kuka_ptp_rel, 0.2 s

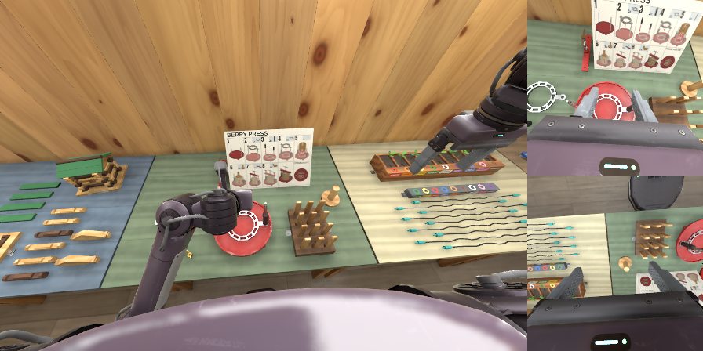R joints 10 136 -8 115 -73 43 113, 353 -441 473, 0 0 -100, 0 100 0, 110. L joints 5 8 -26 132 -67 -95 -90, 434 41 310, 68 -9 -73, -9 -99 5, 55. Torso joints 892. Base. Camera 130 -10 776, 61 -6 -79, -10 -99 0

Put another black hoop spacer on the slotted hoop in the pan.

R: PTP_REL {A1 -0.10, A2 -0.14, A3 -0.17, A4 -0.08, A5 0.12, A6 -0.17, A7 -0.07}
L: PTP_REL {A1 -5.84, A2 2.16, A3 6.95, A4 1.98, A5 0.22, A6 1.45, A7 0.92}
SET_torso({t1 1.0})
